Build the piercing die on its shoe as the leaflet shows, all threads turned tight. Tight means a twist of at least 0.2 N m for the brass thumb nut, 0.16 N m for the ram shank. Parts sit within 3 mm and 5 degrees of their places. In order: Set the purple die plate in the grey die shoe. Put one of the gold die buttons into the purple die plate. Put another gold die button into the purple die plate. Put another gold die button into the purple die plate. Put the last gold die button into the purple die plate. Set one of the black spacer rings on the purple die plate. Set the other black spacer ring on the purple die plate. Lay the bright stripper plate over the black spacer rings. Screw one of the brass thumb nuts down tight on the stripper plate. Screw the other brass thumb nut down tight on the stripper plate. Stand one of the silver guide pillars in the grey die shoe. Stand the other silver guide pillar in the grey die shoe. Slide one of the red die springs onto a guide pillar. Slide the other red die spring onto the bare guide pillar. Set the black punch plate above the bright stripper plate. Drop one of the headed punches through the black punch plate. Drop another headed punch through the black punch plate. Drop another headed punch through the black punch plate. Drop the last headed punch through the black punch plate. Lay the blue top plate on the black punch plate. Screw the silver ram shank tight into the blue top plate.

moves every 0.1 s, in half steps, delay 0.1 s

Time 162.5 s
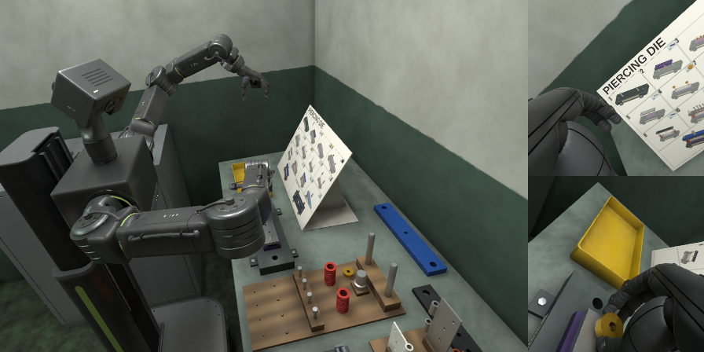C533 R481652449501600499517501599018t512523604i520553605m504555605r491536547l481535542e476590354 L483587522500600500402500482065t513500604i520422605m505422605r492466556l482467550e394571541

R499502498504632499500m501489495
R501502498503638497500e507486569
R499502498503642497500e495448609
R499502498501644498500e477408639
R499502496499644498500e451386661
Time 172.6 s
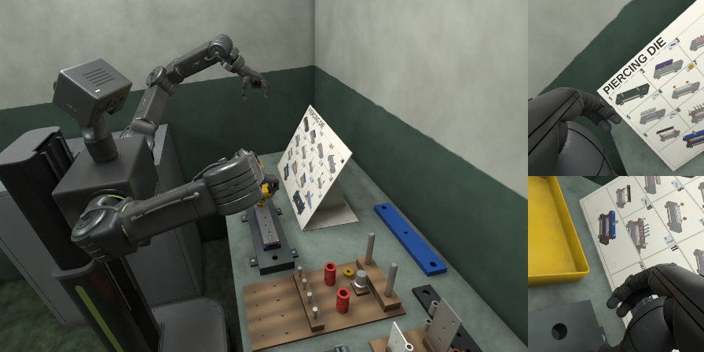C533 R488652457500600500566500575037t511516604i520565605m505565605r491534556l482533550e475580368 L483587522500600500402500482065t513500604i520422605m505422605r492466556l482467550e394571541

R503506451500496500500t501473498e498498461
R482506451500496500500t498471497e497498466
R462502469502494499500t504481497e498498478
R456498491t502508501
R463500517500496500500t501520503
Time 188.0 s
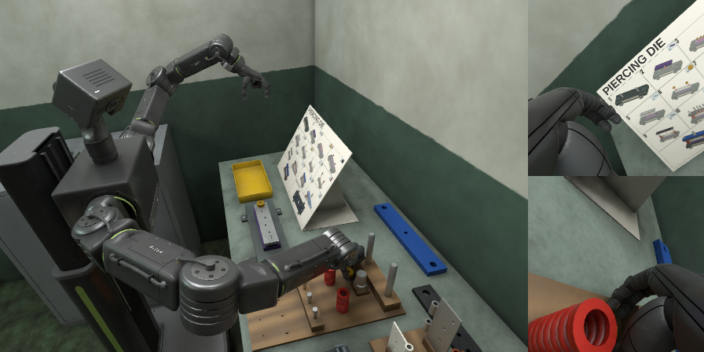C533 R540666386519598493537500593033t512516605i520561606m506562605r492534555l482533550e466602326 L483587521500600500402500482065t513500604i520422605m505422605r492466556l482467550e394571541

R497502497t500506500i500494500m500495500
R496502495500500500500t500506500i500494500m500495500
Rt500506500i500493500m500495500
Rt500500499i500498500m500497500
Rt501509497i499494498m499496498r500500499l500500499
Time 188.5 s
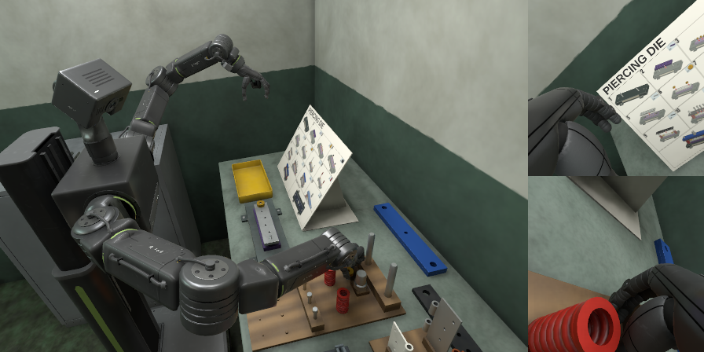C533 R539666385519598492537500593022t512522605i521556606m506556606r492534555l482533550e466602326 L483587521500600500402500482065t513500604i520422605m505422605r492466556l482467550e394571541

Rt502518494i498490497m499493497r500500497l500500498
Rt503525492i498487496m499490496
Rt502523492m500490496l501500498
Ri498487496r500500498l501500498
Rm500489495r499500498
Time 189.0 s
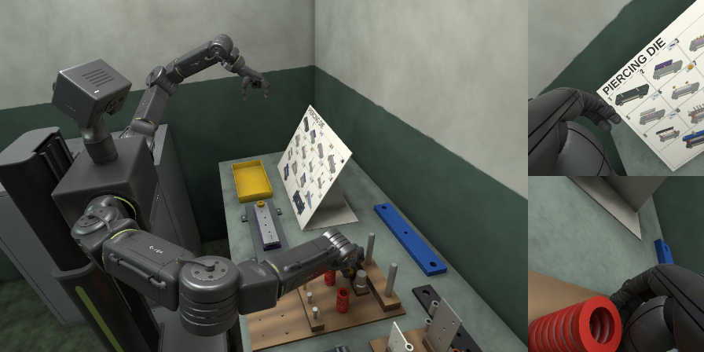C533 R539667385519598492537500593019t513524604i520556606m505556605r492534553l483533548e466602326 L483587521500600500402500482065t513500604i520422605m505422605r492466556l482467550e394571541

R498500499r499500498l500500498
R498498499
R498484499r500500498l500500498
R498464499
R492436502t501515495i499491497m500493497r500501498l500501498
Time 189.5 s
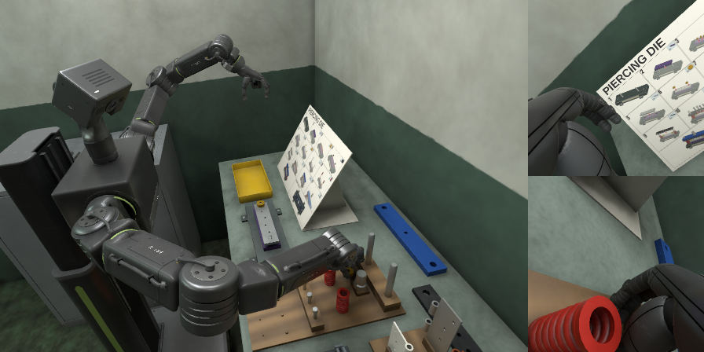C533 R539666385519598492537500593019t512524604i520555606m505555605r491534550l482533545e466601326 L483587521500600500402500482065t513500604i520422605m505422605r492466556l482467550e394571541

R481414507r500501498
R469408515500494500500e486458487
R457420518500482500500t501517494m500492497r500501499l500501499e486466487
R452440522500470500500t502519494i498490497m500491497r500501499
R447460525500460500500t502521493i498489497m500490496
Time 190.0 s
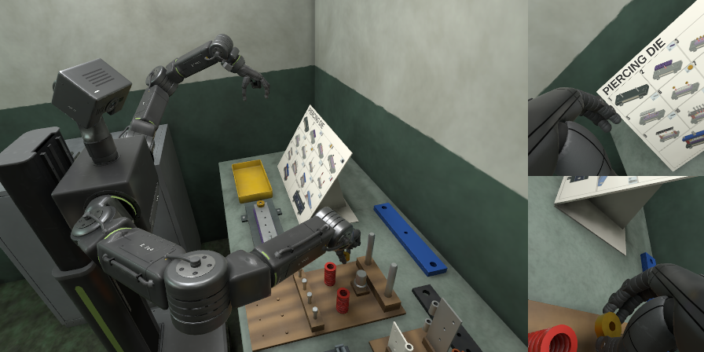C533 R535650387520598493532500595019t512523604i521555605m505555605r492535548l482534543e462594323 L483587521500600500402500482065t513500604i520422605m505422605r492466556l482467550e394571541

R441474527500456500500t503522492r500501499
R434484531501452502500l500501500
R426490533501452502500
R423494536501450502500
R421498537500452500500e499504498
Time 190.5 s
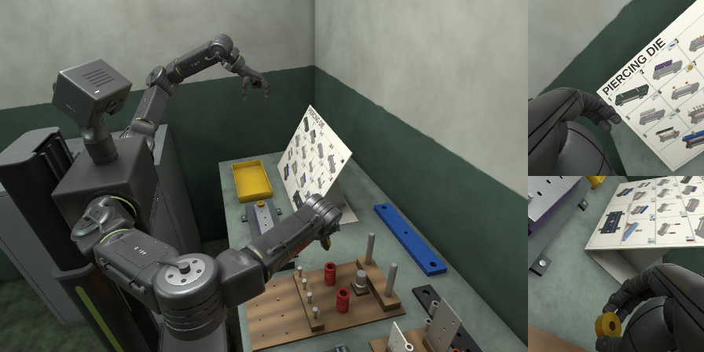C533 R524645393521598499504500600019t512524604i521555606m506556605r492536547l481535543e461595321 L483587521500600500402500482065t513500604i520422605m505422605r492466556l482467550e394571541

R421500537502452499500e503500503
R421500538502452499500e503502503
R420500539502450501500e506504507
R420500539501450502500
R421498537501452502500
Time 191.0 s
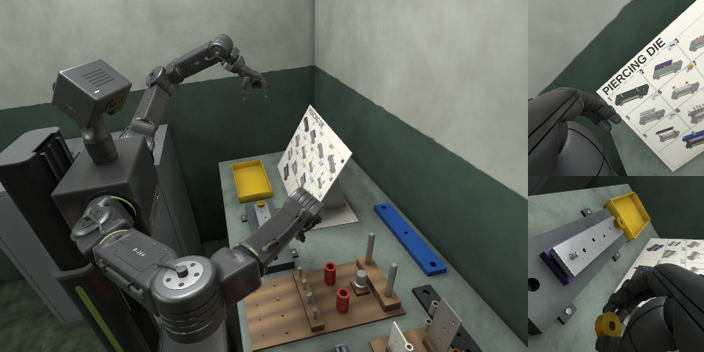C533 R506645402520598507467500594019t512524604i521555606m506556605r492536547l481535543e461595321 L483587521500600500402500482065t513500604i520422605m505422605r492466556l482467550e394571541

R423500536501452502500
R425502535501454502500
R436508530500460500500
R454518521500472500500
R474522511t502515496i498491497m499492497
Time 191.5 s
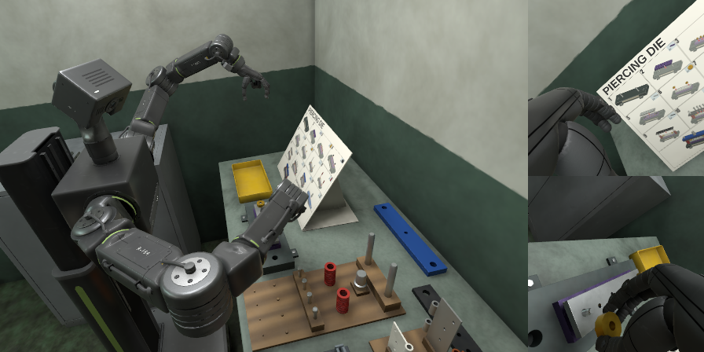C533 R491646409517598513439500579019t512524604i521555606m506556605r492536547l481535543e464597324 L483587521500600500402500482065t513500604i520422605m505422605r492466556l482467550e394571541

R487518504
R494510500500498500500
R496504499
hold
hold
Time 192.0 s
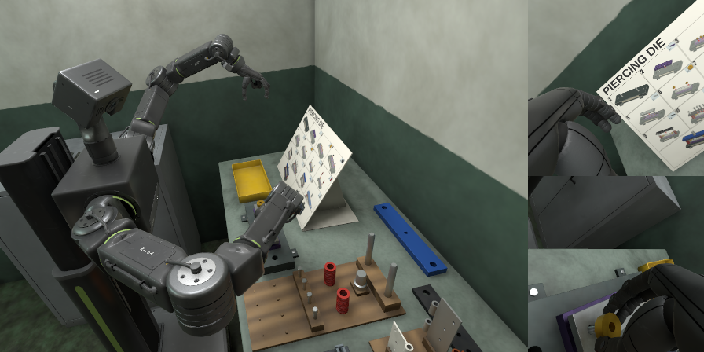C533 R489649411516598513435500576019t512523605i520554605m505555605r492536547l481535543e464598324 L483587521500600500402500482065t513500604i520422605m505422605r492466556l482467550e394571541

hold
R498500501499500504500
R498500501498500507500
R498502501498500509500
R498502501498500507500
R498506501
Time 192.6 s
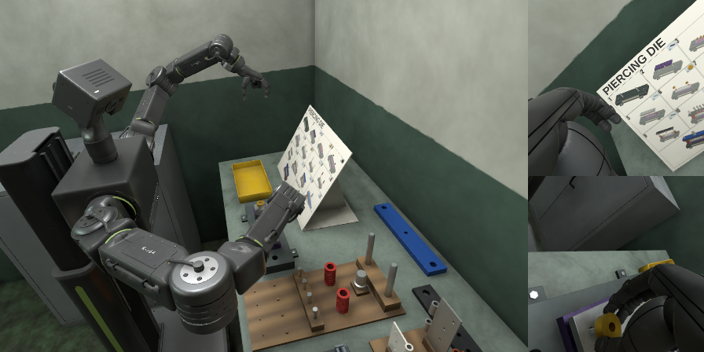C533 R489650411512599512435498576019t512523605i520554605m505555605r492536547l481535543e465598325 L483587521500600500402500482065t513500604i520422605m505422605r492466556l482467550e394571541

R498510501
R498514499e504500505
R498514499500508500500
R498510501500546500500t501517495i499493498m500494498
R498506501498588501500e469474463
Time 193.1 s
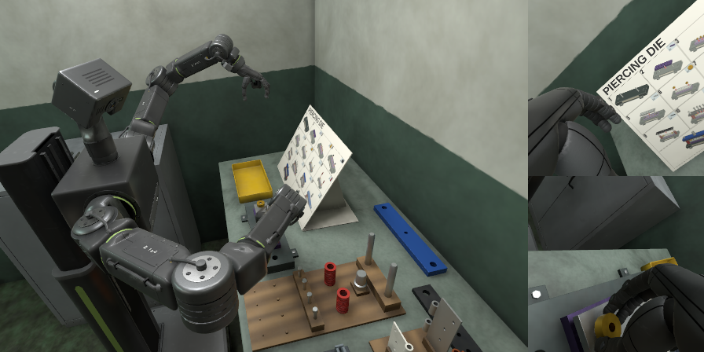C533 R489652411512599511440498580019t512523605i520554605m505555605r492536547l481535543e465598325 L483587521500600500402500482065t513500604i520422605m505422605r492466556l482467550e394571541

R498502501500616500500t502518495i499492498m500493498
R499502502500622500500t503520494i498491497m500492497
R499502502502620499500t503521493i498489497m499490496e482468486
R499502502502618499500t504522492e495492495
R499502502502620499500
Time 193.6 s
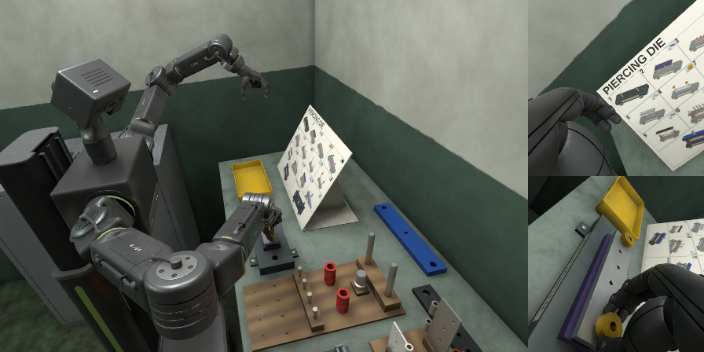C533 R488652411515599497518500598019t511524604i520554605m505555605r492536547l481535543e459591320 L483587521500600500402500482065t513500604i520422605m505422605r492466556l482467550e394571541

R501502502503630497500m500490496
R503500503503638497500
R503500503503642497500e561468606
R503500503501644498500e559420644
R502502501499644498500e539366678
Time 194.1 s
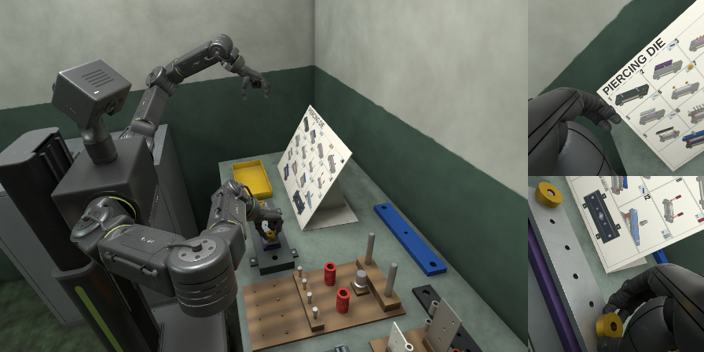C533 R489652411506599487590500543018t510524604i520554605m504555605r492536547l481535543e468588333 L483586521500600500402500482065t513500604i520422605m505422605r492466556l482467550e394571541

R504498499497632497500e513360679
R503494497496592495500e492390635
R501492496e487434578
Re491470534
Rt506522492i498489496m500489496
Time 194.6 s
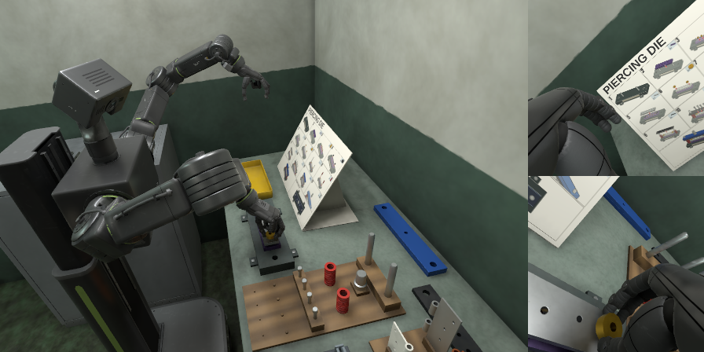C533 R489652411499599484599498484019t511524604i520554606m505555605r492536547l481535543e469568357 L483587522500600500402500482065t513500604i520422605m505422605r492466556l482467550e394571541

hold
hold
R500498500t502515496i498492498m500493498e497494505
Rt500504499i500498499m500498499e494490510
R499498498t500499500i500501500m500501500
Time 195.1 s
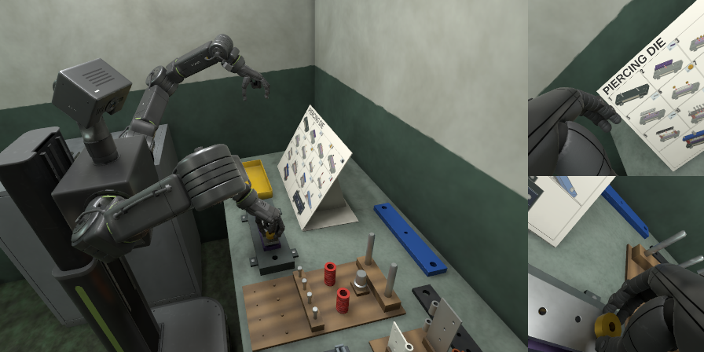C533 R489652411499599484599498484020t512523605i520554606m505555605r492536547l481535543e468567358 L483587521500600500402500482065t513500604i520422605m505422605r492466556l482467550e394571541

R502500499502500501500t500499500i500502500m500502500
R514500506518496499500t501499500i500502500m500502500e495496481
R529502515533490499500t501498500i500503500m500502500
R541502513531486500500t501495500i500507500m500506500r500500501l500500501e501522446
R549502503521484500500t502495499i500509500m500508500r500497503l501498504
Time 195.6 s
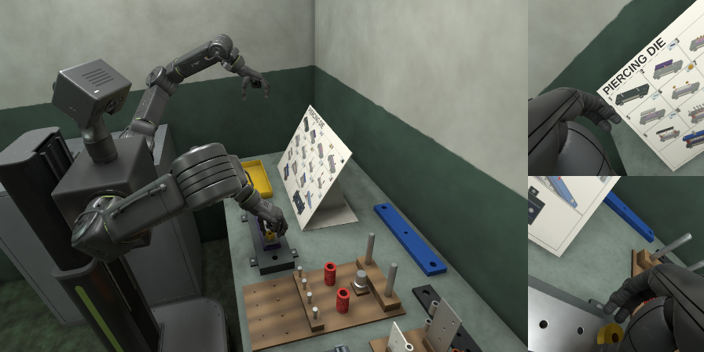C533 R492652413499600497599500488033t511513605i521559606m505559605r492536547l481535543e467567354 L483587521500600500402500482065t513500604i520422605m505422605r492466556l482467550e394571541

R546502487508484500500t502498499m500506500r500499504l500499503
R536502473502484499500t501503499i499503500r500497504l501498504
R515500463499484498500t498507499m501501500r500500505l500499503e491520444
R493500458499482498500t493508500
R474500466502482499500t491507500
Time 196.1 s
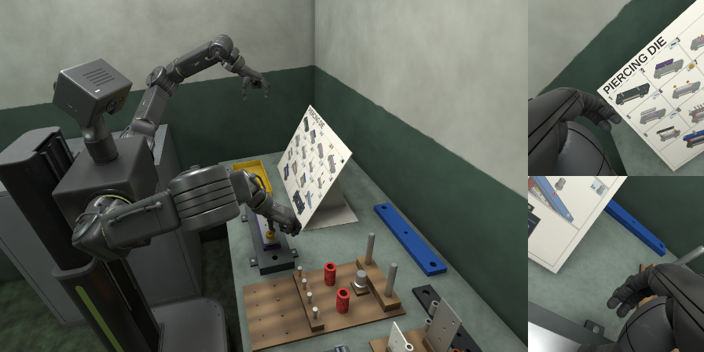C533 R499652411500600500600500499037t525516603i520565606m505565605r492534554l482533548e467571344 L483587522500600499402500482065t513500604i520422605m505422605r492466556l482467550e394571541

R461502480500482500500t488500501r500500502l501500501
R455504502500482500500t486492501
R459504524500482500500t488485502
R474504541500482500500t493482502l500500501
R494502545500482500500t500483502
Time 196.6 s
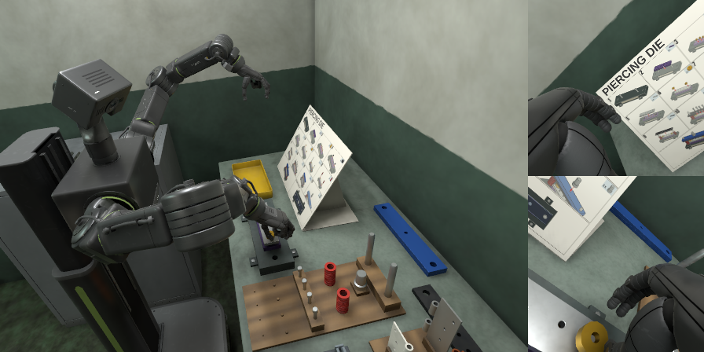C533 R492652410500600500599500511036t502516603i520565606m506565605r492534555l482533550e466572341 L483586521500600500402500482065t513500604i520422605m505422605r492466556l482467550e394571541

R517500539500482500500t506490501
R532500524500484500500t510496501e513524503
R537500504500484500500t512503501e507530481
R536500486500484500500t509510501e501538460
R522502469500484500500t503514500e491538446
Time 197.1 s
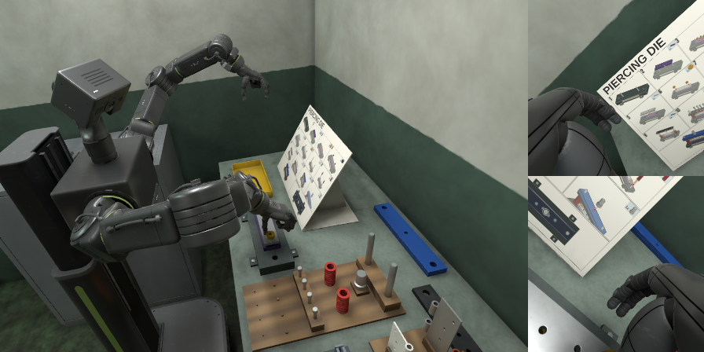C533 R497652415499600500597501523053t518500604i520565606m506565605r492534556l482533550e468575341 L483587522500600500402500482065t513500604i520422605m505422605r492466556l482467550e394571541

R505502459500484500500t497516500
R485502461501484498500t491516500
R471502469501482498500t486515500
R463502485499482498500t479510500
R463502502498480501500t475504501
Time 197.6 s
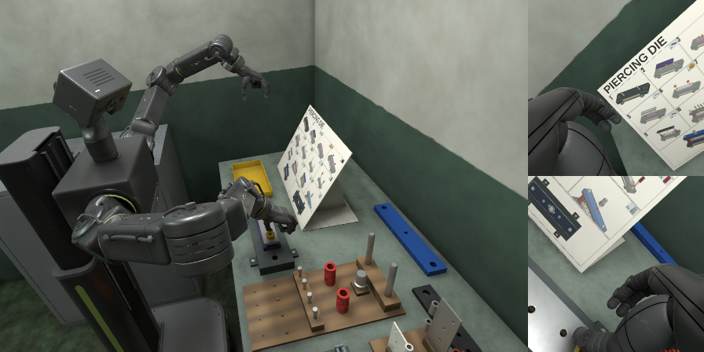C533 R495652412500600501594500533030t533523602i520565606m506565605r492534556l482533550e465579332 L483587522500600499402500482065t513500604i520422605m505422605r492466556l482467550e394571541

R472502518498480501500t473497502
R487504528500480500500t473494501
R509506531500482500500t477495499
R528504527500482500500t480498498
R538502510500484500500t483500498
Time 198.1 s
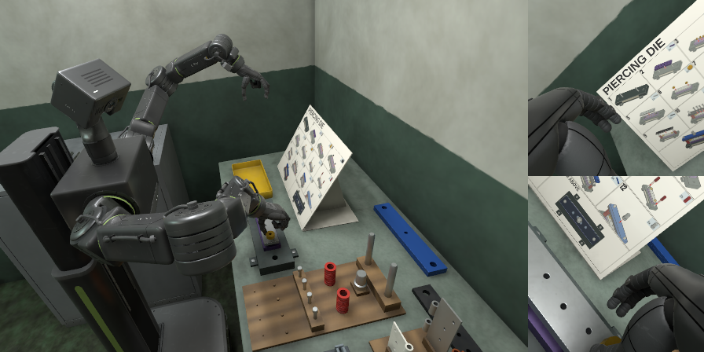C533 R492652417499600500590500544043t512509604i520565606m506565605r492534556l482533550e467579336 L483587521500600500402500482065t513500604i520422605m505422605r492466556l482467550e395571541

R541502491500482500500t486506498e495500491
R531502471499482498500t486510497
R519504457499482498500t482513497e481514455
R501504452501482498500t478515497e478530442
R483504455499480498500t473512497
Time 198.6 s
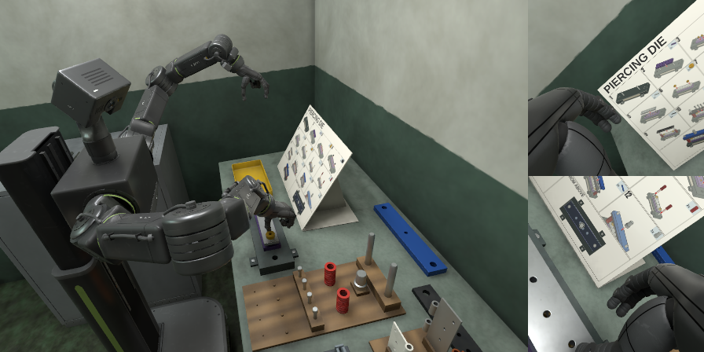C533 R497652415500600500585500553031t523521603i520565606m506565605r492534556l482533550e465581332 L483587522500600499402500482065t513500604i520422605m505422605r492466556l482467550e394571541

R461506465500480500500t474500498
R444500486500480500500t494495500
R453498503t509493503
Rt513493503
R490500503t512495502
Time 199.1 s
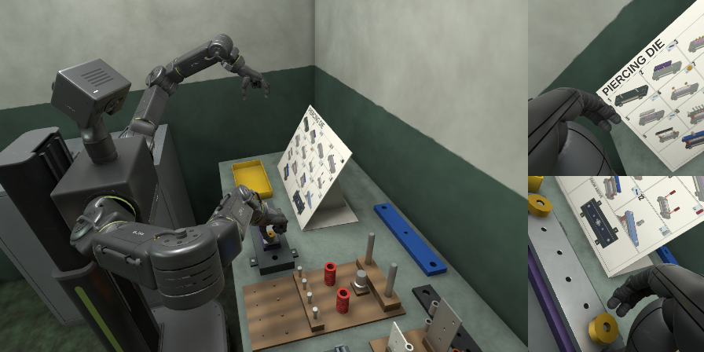C533 R489653411500600500578500562037t506516604i520565606m506565605r492534556l482533550e462583325 L483587521500600500402500482065t513500604i520422605m505422605r492466556l482467550e394571541

hold
hold
hold
R502498520500498500500
R506498538500496500500
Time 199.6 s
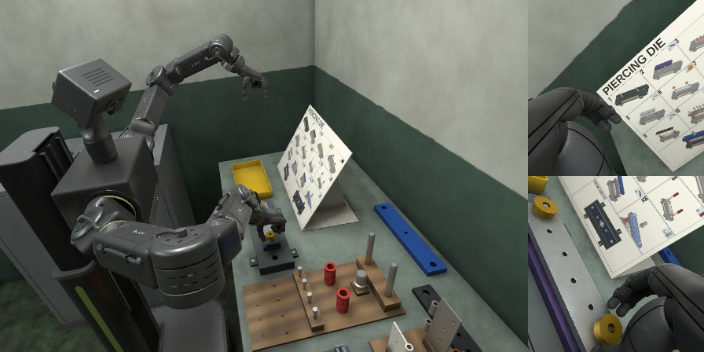C533 R489653411500600500578500562039t512514605i520565606m506565605r492534556l482533550e462583326 L483587521500600500402500482065t513500604i520422605m505422605r492466556l482467550e394571541

R515498548500494500500
R525498539502494499500
R535498521502494499500
R540500501502494499500t499507500
R534500480499492498500t496509500e493496490
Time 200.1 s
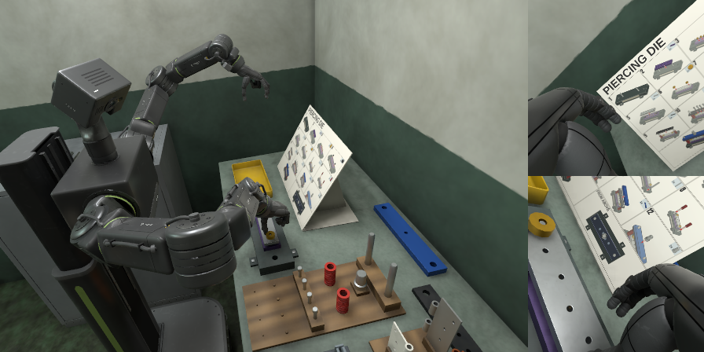C533 R494653419499600500575500566044t519509605i520565606m506565605r492534556l482533550e466583333 L483587522500600500402500482065t513500604i520422605m505422605r492466556l482467550e394571541

R523500463499492498500t492508499
R502500456499492498500t490503499
R482502457500494500500t490497500
R464500475500494500500t492492501
R455500494500492500500t496489501
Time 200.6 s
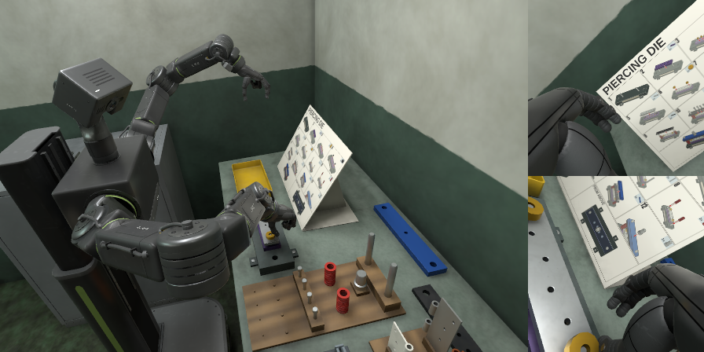C533 R495653412500600500572500569030t508523603i520565606m506565605r492534556l482533550e462583327 L484587521500600500402500482065t513500604i520422605m505422605r492466556l482467550e394571541

R459500516500492500500t500488501
R469500531t505490501
R490500540500494500500t509494501
R511500539500494500500t511500501
R530498525500494500500t510506501e514492529
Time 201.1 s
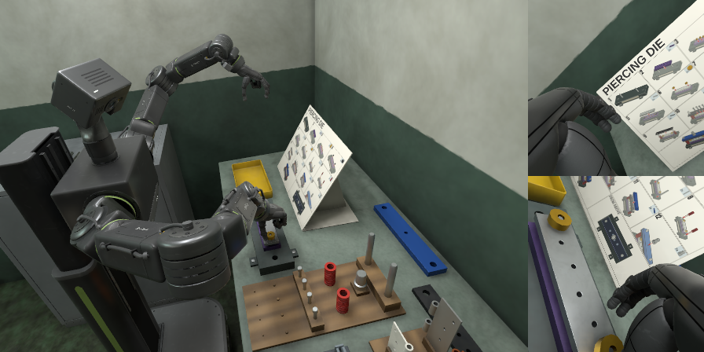C533 R491653417500600500569500573051t510502604i520565606m506565605r492534556l482533550e465582330 L483586521500600500402500482065t513500604i520422605m505422605r492466556l482467550e394571541

R538500508502494499500t507511501e506494515
R537500485502494499500t502514500
R526500468502492499500t496515500
R509500456t491512499
R488500456500492500500t488504500e478518456
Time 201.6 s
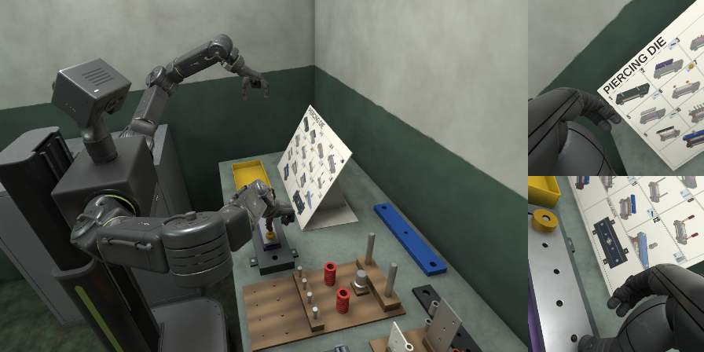C533 R496652417500600500565500576030t523523603i520565606m506565605r492534556l482533550e464582330 L483587522500600500402500482065t513500604i520422605m505422605r492466556l482467550e394571541

R469502469500492500500t487496501e481522462
R457502487500492500500t489488502e489520476
R457502508500492500500t493482503e501512498
R463502525500494500500t499476504
R479502535500494500500t503472505
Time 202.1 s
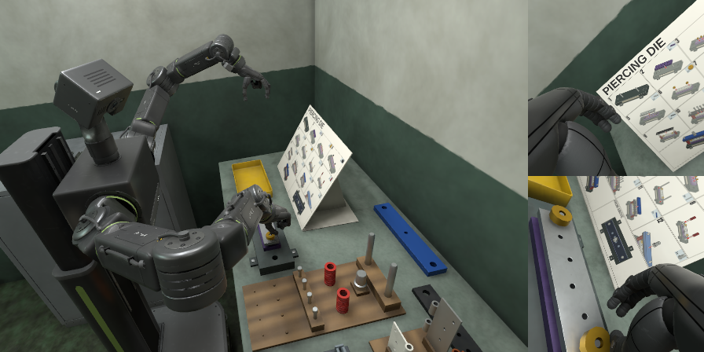C533 R492652415500600500561500579021t499532599i520565606m506565605r492534556l482533550e462585326 L484587521500600500402500482065t513500604i520422605m505422605r492466556l482467550e394571541

R495502535500494500500t508470505
R511500524500494500500t515471504
R524502510501494502500t522474503
R526502489501496502500t526479503
R519502472501496502500t527484502
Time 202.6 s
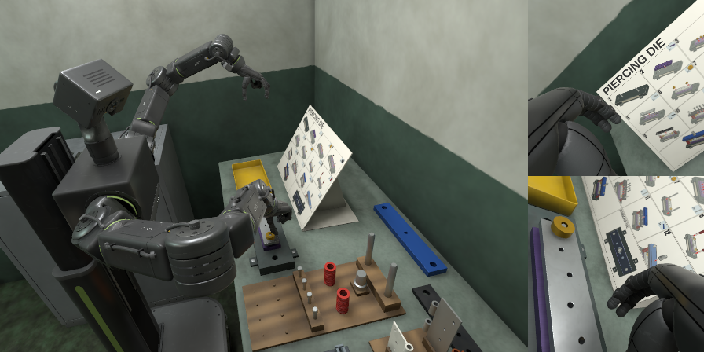C533 R495652419500600500557500582044t500508603i520565606m506565605r492534556l482533550e465584330 L483587521500600500402500482065t513500604i520422605m505422605r492466556l482467550e394571541

R501504460500496500500t528489500
R482502459500496500500t524492499
R463502471500496500500t520495499e481502470
R455498488502496499500t514501499e487498483
R459500509500496500500t499508501
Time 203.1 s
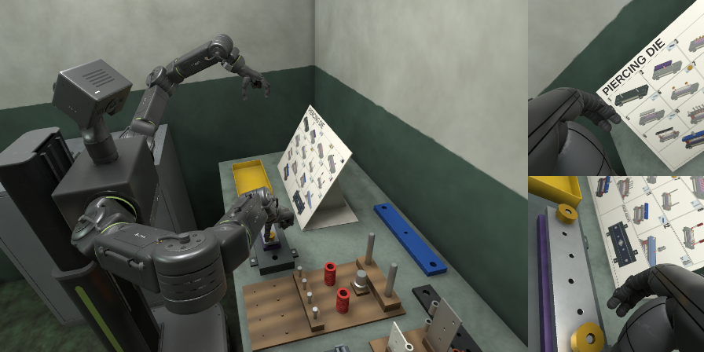C533 R492652413500600500554500584053t528500603i520565606m506565605r492534556l482533550e461585324 L483586521500600500402500482065t513500604i520422605m505422605r492466556l482467550e394571541

R470500527500494500500t490511501
R487500537500494500500t489511501
R504500538500494500500t489508500
R522500527500494500500
R533498514500494500500t494503500
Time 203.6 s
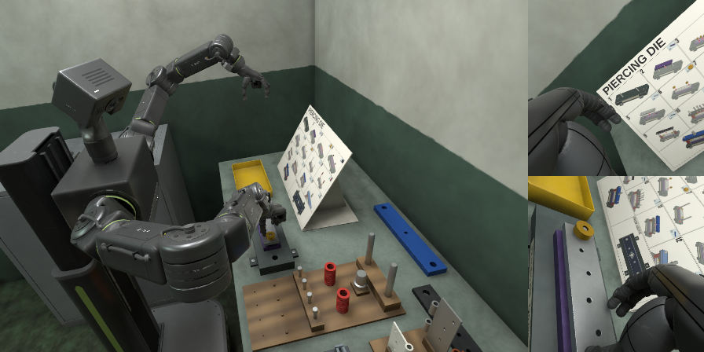C533 R490653420500600500550500587041t517511605i520565606m506565605r492534556l482533550e465584330 L483587521500600500402500482065t513500604i520422605m505422605r492466556l482467550e394571541

R537498492502492499500t494503500
R532498472502492499500t491504500
R515500458502492499500t489500500
R493502454500494500500t490496500
R469500457500494500500t494493500e473502464
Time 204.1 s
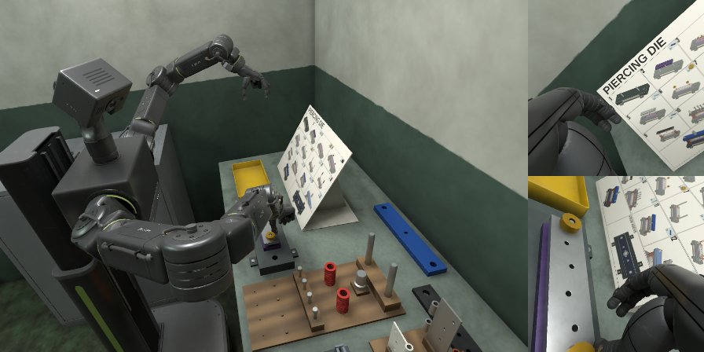C533 R495653416500600500546500589032t509521604i520565606m506565605r492534556l482533550e463585327 L484587521500600500402500482065t513500604i520422605m505422605r492466556l482467550e394571541

R455500465500494500500t498491500
R461498478t501493500
Rt504496500
Rt505500501
hold
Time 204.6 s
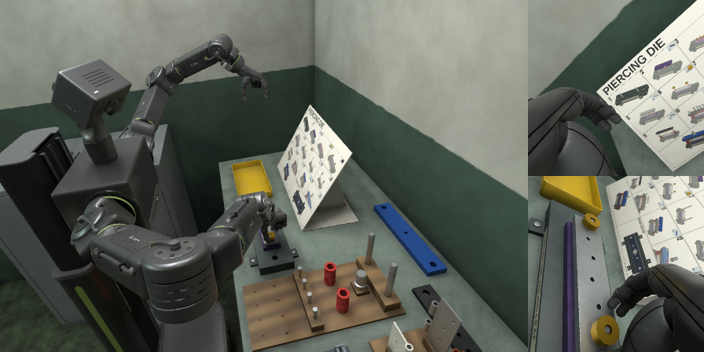C533 R489653411500600501544500590041t510512604i520565606m506565605r492534556l482533550e460585322 L483587521500600500402500482065t513500604i520422605m505422605r492466556l482467550e394571541

Rt503502500
hold
hold
R495502497
R495504495t500502500i500497500m500497500
Rt500504500i500495500m500495500
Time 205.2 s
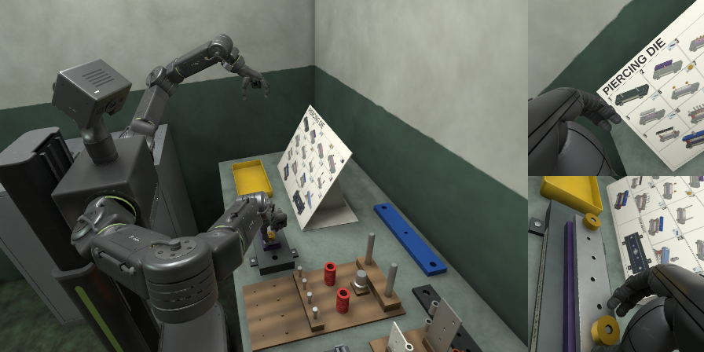C533 R489653411499600500544500590039t513514604i520565606m506565605r492534556l482533550e459586322 L483587521500600500402500482065t513500604i520422605m505422605r492466556l482467550e394571541

R497500497t500504500i500495500m500495500
Rt500504500i500494500m500495500
Rt500504500i500494500m500494500
Ri500494500m500494500
Rt500504500i500494500m500494500
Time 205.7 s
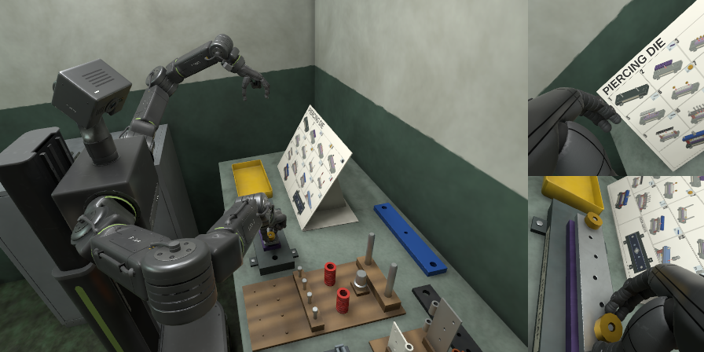C533 R489653411499600500544500590025t513519604i520556606m506557606r492534556l482533550e459586321 L483587521500600500402500482065t513500604i520422605m505422605r492466556l482467550e394571541

Rt500504500m500497500
Rt500499500i500498499
Rt501510498i499494498m499494497r500500499l500500499
Rt502520494i498489496m499489495r500500497l500500498
Rt503528490i498485495m499486493l501500498
Rt502526490l501500498
Rt502527490i498485495m499485494r500500498l501500498
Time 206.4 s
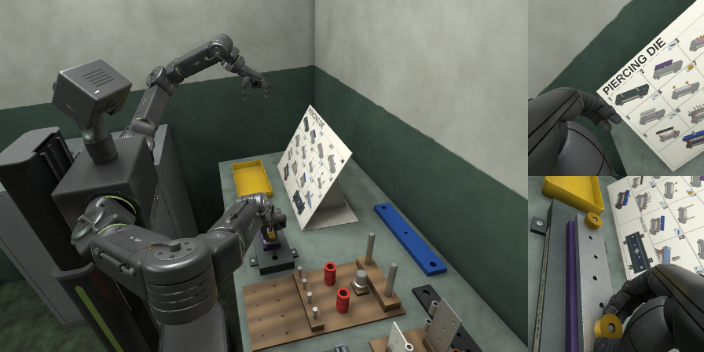C533 R489653411499600500543500590018t513523604i520552605m505554605r492534552l483533547e459586321 L483587521500600500402500482065t513500604i520422605m505422605r492466556l482467550e394571541

Rr500500498
Rr500500498l500500498
hold
Rt502527489r500500498l500500498
Rt501519493i498489496m501489495r500500498
Rt501519494r500500498l500501498
Rr500501498
Rt501522493i498488496m500488495
R499500496499502498500t502525491i498487495m500487494l500501499
R499500496500516500500t502527489i498486494m500486493r499501499
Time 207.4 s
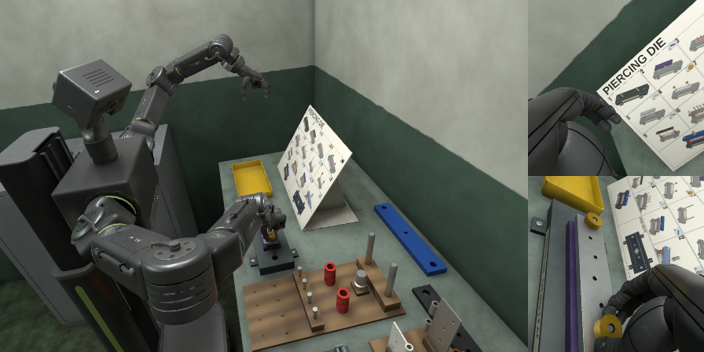C533 R489653411499600500544500590018t513522604i520552605m505553606r492534548l482534543e459586321 L483587521500600500402500482065t513500604i520422605m505422605r492466556l482467550e394571541

R499500496500534500500
R498498499500548500500
R499498498500552500500r500501500
R499498498500538500500
Rt505523492i496488496m498485494
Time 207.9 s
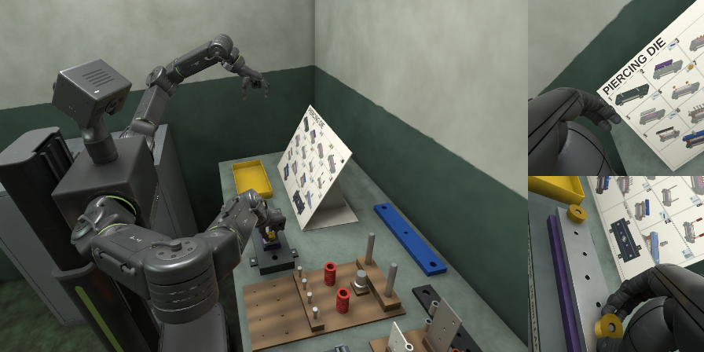C533 R489653411499600500565500576018t511523604i521552605m506555606r491535547l482535543e460586322 L483587521500600500402500482065t513500604i520422605m505422605r492466556l482467550e394571541

Rt505520494i497489497m499487495
Rt506522492i497488496m499486494
Rt505525490i497486494m500485493
Rt505527489i496485494
R498498499500514500500
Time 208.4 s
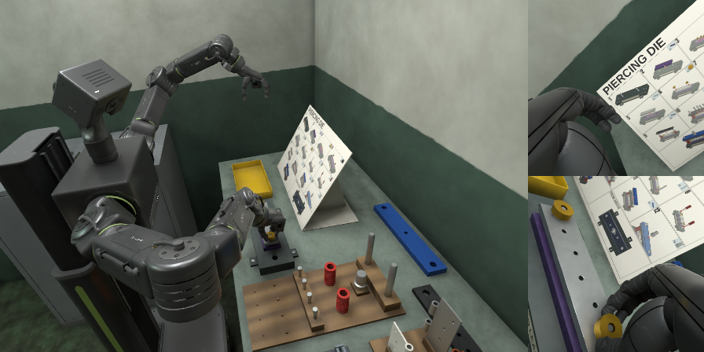C533 R489653411500600500569500572018t512523604i521552605m506554606r492536547l482535543e460586323 L483587521500600500402500482065t513500604i520422605m505422605r492466556l482467550e394571541

R498500499500540500500
R499500496500566500500e524496533
R499500496500580500500
R499498498499570498500
R497498497499546498500
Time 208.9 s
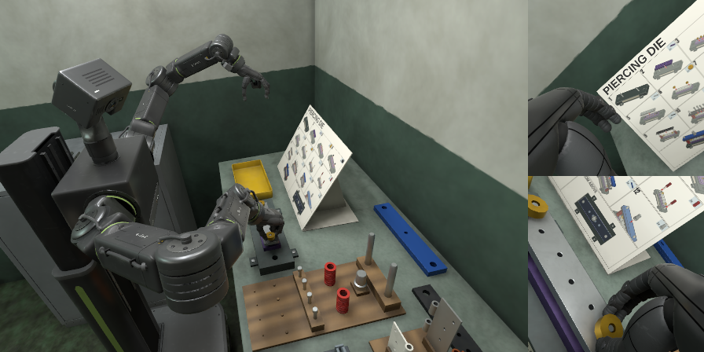C533 R489653411499600500590500545018t511523604i520552605m507554606r492536547l482535543e465586329 L483587522500600500402500482065t513500604i520422605m505422605r492466556l482467550e394571541

Rt507527490i498486495m497484493
hold
Rt509527489
hold
R499500498500504500500i496485494m501485493
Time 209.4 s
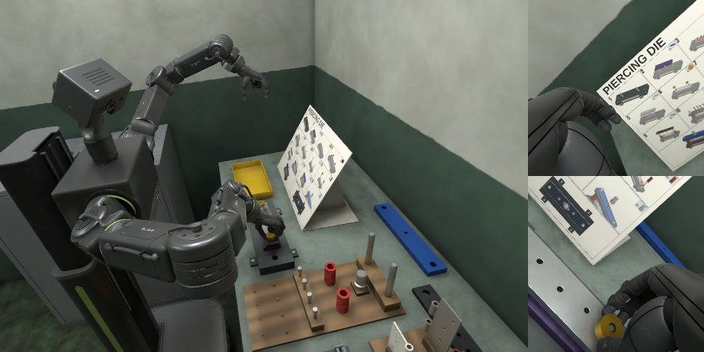C533 R489653411500600500595500531017t511523604i521552606m503553605r492536547l482535543e466586331 L483587521500600500402500482065t513500604i520422605m505422605r492466556l482467550e394571541

R499500498500524500500e511490524
R499500498500544500500e516470550
R499498498500544500500
hold
R497498497
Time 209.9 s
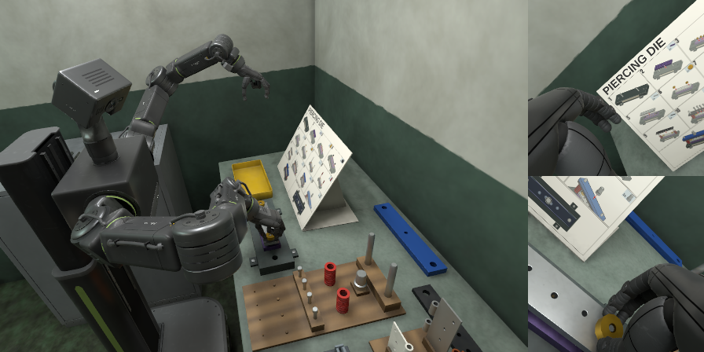C533 R489653411500600500599500512018t510523604i519553606m504553605r492536547l482535543e468582337 L483587522500600500402500482065t513500604i520422605m505422605r492466556l482467550e394571541

Rt511528489i498484494m500486493
hold
hold
R496500499501526502500e505468540
R496500501501546502500e507444569
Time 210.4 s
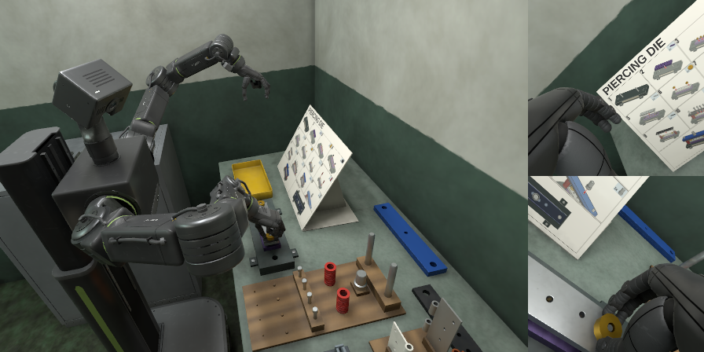C533 R489653411500600501600500507018t511523604i520553606m505553605r492536547l482535543e468581338 L483587521500600500402500482065t513500604i520422605m505422605r492466556l482467550e394571541

R498498501498546501500
hold
R498498499
R498498499500504500500t514527489
hold
